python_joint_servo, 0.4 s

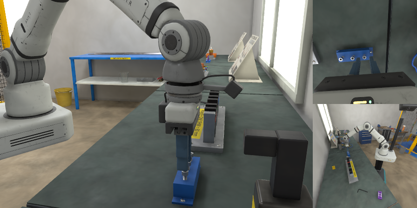R joints 81 44 80 0 55 -25, 155 -626 78, 0 -1 -100, -83 -56 1, 27. Torso joints 499. Base. Camera -192 -951 323, 63 73 -27, 75 -66 -2
arm.servo_j([1.419, 0.773, 1.401, -0.005, 0.963, -0.439])
arm.gripper.move(0.027)
torso.move(0.499)
base.move(0.000, 0.000, 0.000)

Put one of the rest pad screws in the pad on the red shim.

arm.servo_j([1.417, 0.798, 1.409, 0.001, 0.933, -0.446])
arm.gripper.move(0.000)
